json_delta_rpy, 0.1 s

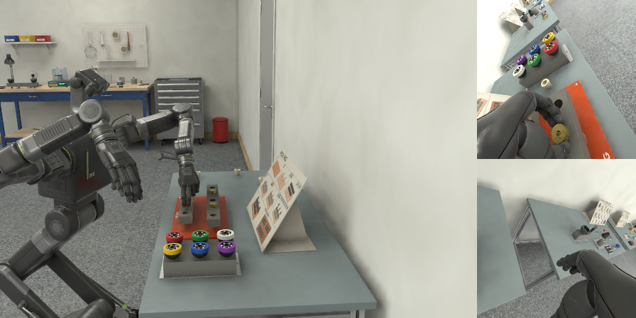R 474 -432 320, 0 0 -100, 88 -47 0, 96, tips 15 -12 123, 21 106 124, 4 106 125, -13 107 122, -28 104 102. L 420 83 95, 0 0 -100, -50 87 0, 30, tips 17 -24 124, 24 -69 125, 7 -70 125, -10 -43 56, -22 -42 51. Base. Camera 1073 -1406 706, -27 93 -26, 96 28 -1

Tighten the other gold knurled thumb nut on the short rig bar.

{"right": {"position": {"x": 0.3, "y": -0.2, "z": -0.2}}, "left": {"position": {"x": 0.3, "y": 0.4, "z": -0.2}, "rotation": {"roll": -0.2, "pitch": 0.0, "yaw": 7.8}, "grip": 0.33, "thumb": {"thumb_x": -1.1, "thumb_y": 1.5, "thumb_z": -0.6}, "index": {"index_x": -0.1, "index_y": -1.6, "index_z": -0.1}, "ring": {"ring_x": 0.1, "ring_y": 1.2, "ring_z": 2.1}}}
